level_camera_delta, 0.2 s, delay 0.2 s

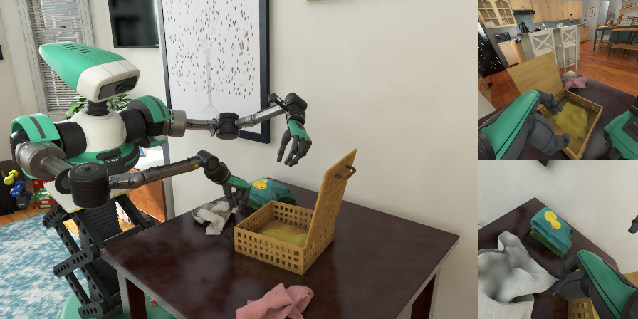R -26 544 1128, 4 100 1, 78 -3 62, 0, tips 15 37 126, 24 49 125, 5 51 127, -10 43 56, -22 42 51. L 133 381 1124, -43 86 -27, -39 9 91, 45, tips 15 -17 124, 24 -77 126, 6 -77 125, -10 -41 66, -22 -39 60. Camera 1352, -1 32 95, 100 3 0

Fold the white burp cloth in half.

R483461498499512498500t502524491i498491496m500488494r500500500l500500500 L500500500500500500499t500499500i500500500m500500500r500500500l500500499
